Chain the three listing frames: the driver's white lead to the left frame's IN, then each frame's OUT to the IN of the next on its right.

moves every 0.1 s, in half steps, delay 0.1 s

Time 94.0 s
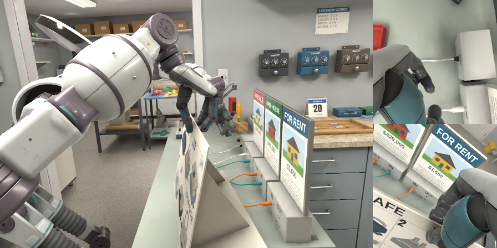C514 R502546423488599499599512505000t522544652i530560653m508561653e417544347 L549595561539575446522436426012t524465633i526418636m509446593e451515643

hold
hold
hold
E493503
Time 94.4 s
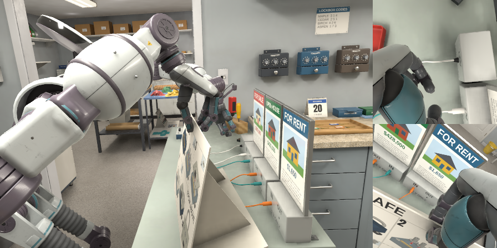C514 R502546424488599499599512505000t522544652i530560653m508562653e417544347 L549595562539575446522436427012t524465633i526418636m509446593e451516644

E470510
E437521
E402533
E375542
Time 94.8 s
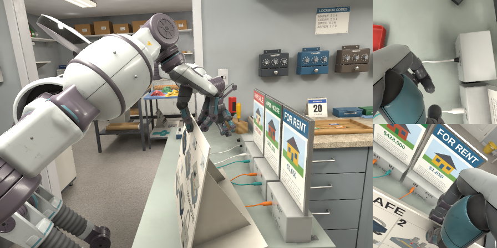C514 R502546424488599499599512505000t522544652i530560653m508562653e417544347 L549595562539575446522436427012t524465633i526418636m509446593e451516644

E363546
Rt504530488m499488494 E368544
E389537
E423526
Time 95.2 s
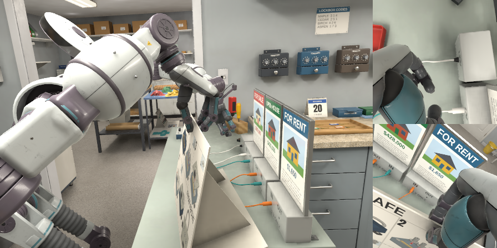C514 R502546424488599499599512505000t522544652i530560653m508562653e417544347 L549595562539575446522436427012t524465633i526418636m509446593e451516644

Rm498488492
hold
hold
hold
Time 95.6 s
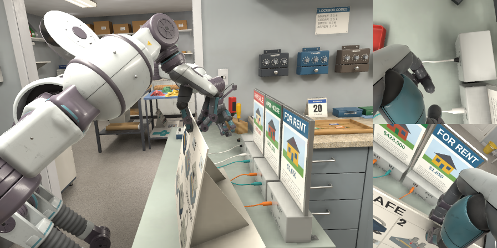C514 R502546424488599499599512505000t522543652i530560653m508561653e417544347 L549595562539575446522436427012t524465633i526418636m509446593e451516644

Ri499482490m499489494
hold
hold
R500494504
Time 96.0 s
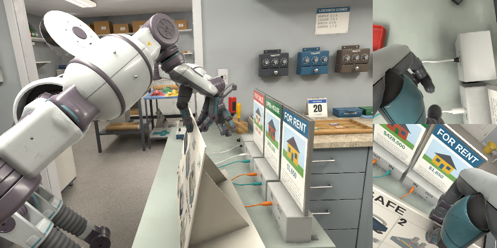C514 R502546424488599499599512505000t522543652i529560653m508561653e417544347 L549595562539575446522436427012t524465633i526418636m509446593e451516644

R499490513i499480490
R500482526500502500500
R500476537
R502468551500502500500i498483491
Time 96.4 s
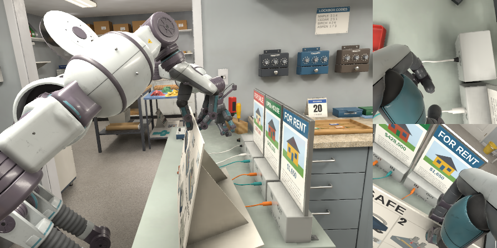C514 R502545427488599499599512505000t522544652i531560653m508561653e418542348 L549595562539575446522436427012t524465633i526418636m509446593e451516644

R501462565500502500500
R503460576500504500500
R503462587500504500500i499481491m499488493
R507472595500504500500
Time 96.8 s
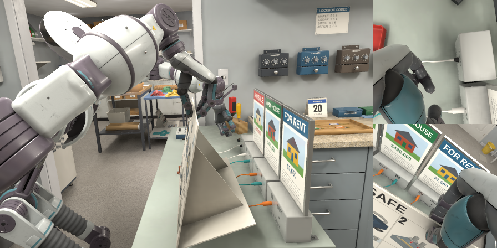C514 R503538439488599499599512503000t522544652i529561653m508561653e425527351 L549595562539575446522436427012t524465633i526418636m509446593e451516643

R509482600500504500500i499480490m498488492
R511496601502506499500t504530487m497486491e552412548
R513506601m498487492e553424550
R516516597502504499500i498482491m501494497e556430557
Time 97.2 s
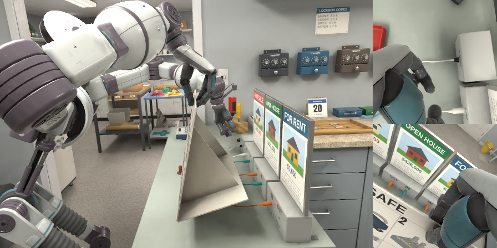C514 R505534459487599499599513500000t522543652i530560653m506560653e435507359 L549595562539575446522436427012t524465633i526418636m509446593e451515643

R518520596502506499500t504531487m502498499e556430563
R517524595m502499500e555436566
R518526590502504499500i498483491m501493496e553444567
R516526580502504499500m501490495e549454562
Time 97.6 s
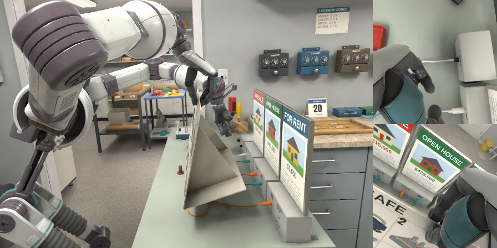C514 R508538478487599500599513497000t523544652i531560653m506562654e447492371 L549595562539575446522436427012t524465633i526418636m509446593e451515643

R515526567502504499500e543466556
R512526551i500479489m501490494e533478545
R508528536501502497500e526488532
R505522524501502497500
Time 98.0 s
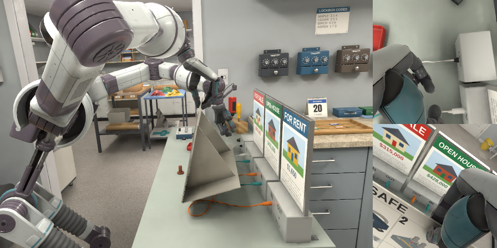C514 R511544493487599500599513495000t522544652i528561653m507561653e456484383 L549596562539575446522436427012t524465633i526418636m509446593e451516644

R501520513i499481490m500491495
R502512504i498482491
R500504500
Ri499481490m500491495
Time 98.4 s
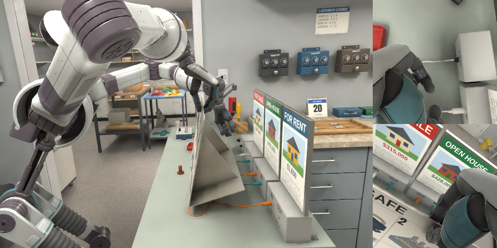C514 R512548496488599501599512494000t522544652i529561653m506562653e459484386 L549595562539575446522436427012t524465633i526418636m509446593e451515643

hold
hold
R500500500i498482491m502494497
R500504494
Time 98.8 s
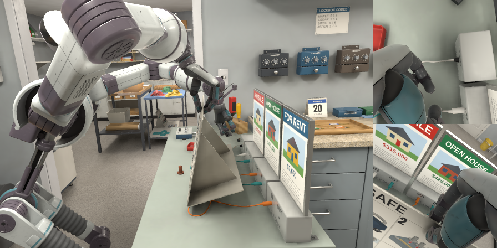C514 R512548496488599501599512494000t522544652i530561653m504562653e459484386 L549595562539575446522436427012t524465633i526418636m509446593e451515644

R497510488500498500500
R496518484t503529487i497484492m501491495
R495526483500496500500
R498528486t503529488i498483492m501489494
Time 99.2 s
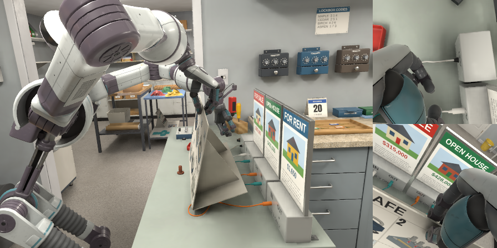C514 R511551494488599501599512495000t522544652i531561653m506563654e458485384 L549595562539575446522436427012t524465633i526418636m509446593e451515644

R498528490i501477488
R498522496t505528488i502475487
R500514500
R500504500t504529488i499480490m500490494
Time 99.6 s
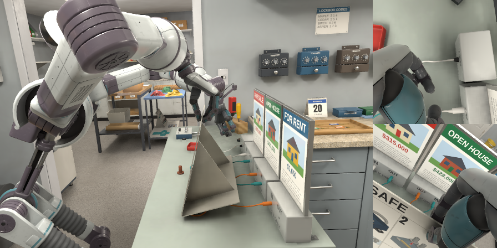C514 R511556492488599500599512496000t522544652i529561653m507562653e458488382 L549595562539575446522436427012t524465633i526418636m509446593e451515644

R500502500i498483492m500489494
hold
R502502499501500502500
R509504501502500504500i497485493m499488493
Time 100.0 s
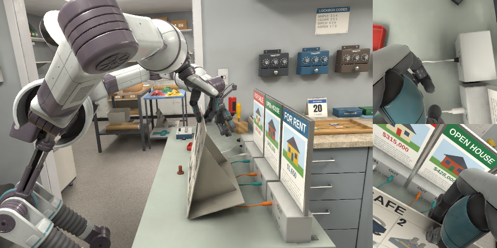C514 R511557492488599500599512496000t522544652i532560654m508562654e458489382 L549595562539575446522436427012t524465633i526418636m509446593e451515644

R520508501500500506500
R534512499499500509500i496487494
R544516497501500513500i493490495m500490494
R553516498502500514500
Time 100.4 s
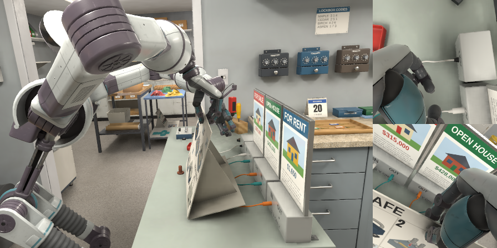C514 R515559492484599501599516496000t523544652i536560654m506562654e460489383 L549595562539575446522436427012t524465633i526418636m509446593e451515643

R555516497502500514500t504529488i495485493m501491495
R553514498502500514500t505531487i498477489m502489495
R549514499501500513500t505530488i499474488
R541514500500500511500i501472487m502488495
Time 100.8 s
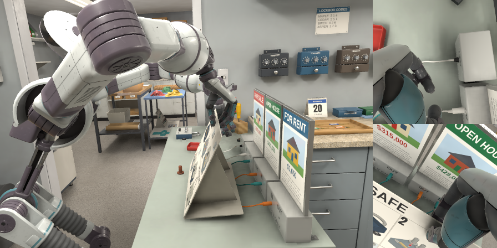C514 R525562492473596502596527496000t522545652i526562654m505563654e464490387 L549595562539575446522436427012t524465633i526418636m509446593e451515643

R532518500499500509500i499475488
R523516499500500506500t504532486i498478489m501489494
R517512499500500504500t503533486i498479490m500488493
R509510501
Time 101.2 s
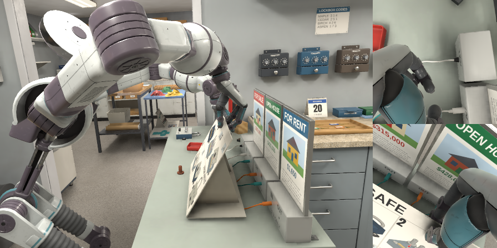C514 R532564491467594502594534496000t523543653i530560654m507560654e468491391 L549595562539575446522436427012t524465633i526418636m509446593e451515643

hold
Ri498479489m498484490
hold
Rt503532487i498480490 Lt500501500
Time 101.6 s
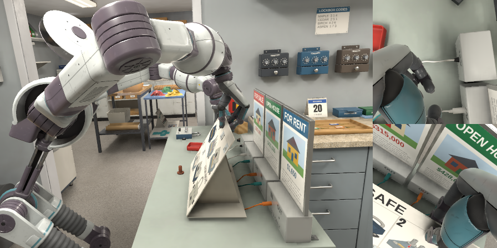C514 R533564491465594502594535497000t523543653i530560654m509560654e469491391 L549595562539575446522436427012t524465633i526418636m509446593e451515643

Rt502516495i499490496m500493496 L497496508500502500500t500504500i499496500
Rt501500500i499500500m503500500 L487486521503504501500t500506500i499494499
R501506502i499501500m503501500 L473470539505508502500
R501504502t501500500 L459454558508512503500
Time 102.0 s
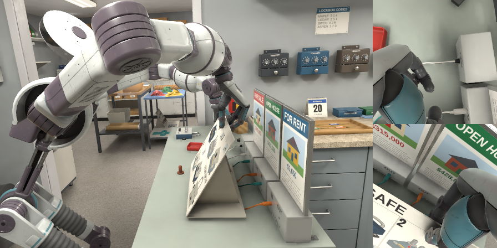C514 R533565491465594502594535497000t522542653i531560654m507560654e469491391 L548594563538575446521436426017t524468633i526415635m509446593e450515645

R501502502t500501499i500502500m501502500 L448444573510514503500
R500496500t500500499i500503500m501503500 L442438580510516503500e427468554
R504488500t500497499i500507500m501507500 L440438581510518504500e425468550
R508474499t500494500i500513501m500514501 L440438581510518504500e426472546
